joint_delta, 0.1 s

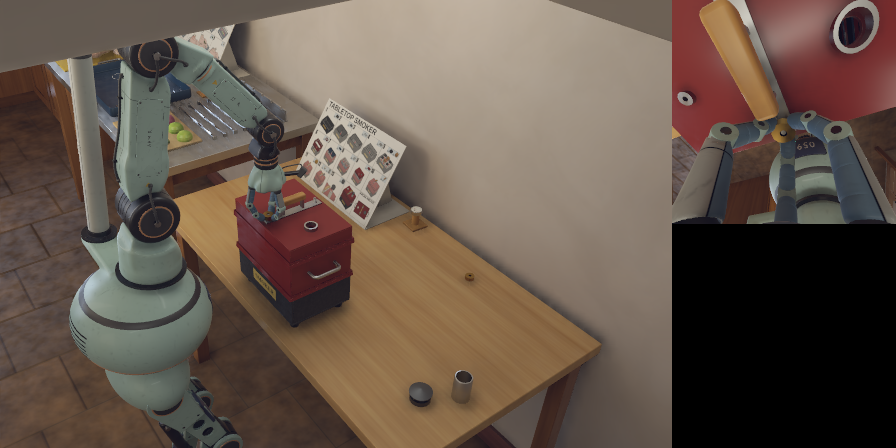R joints 4 -3 138 1 39 136, 293 -19 299, 1 1 -100, -78 -63 -1, 19, tips 0 -18 146, 17 4 146, -13 13 145. Torso joints 311. Base. Camera -435 -1283 1301, 49 65 -58, 81 -59 2

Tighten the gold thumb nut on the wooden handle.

R500499499500506543485t500523487i466494478m522473479
